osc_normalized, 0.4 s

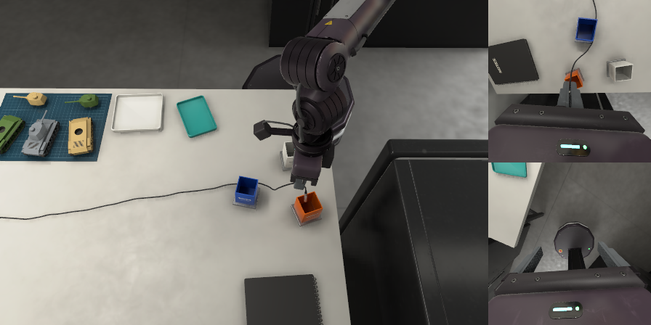R 375 29 262, 0 0 -100, 0 -100 0, 110. L 573 586 158, 10 9 -99, -71 -70 -13, 2. Camera 859 803 845, -28 -40 -87, -82 57 0

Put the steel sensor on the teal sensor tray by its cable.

[0.001, -0.002, 0.000, 0.000, 0.000, 0.000, -1.00, 0.035, -0.487, 0.013, -0.051, 0.023, 0.458, 1.00]
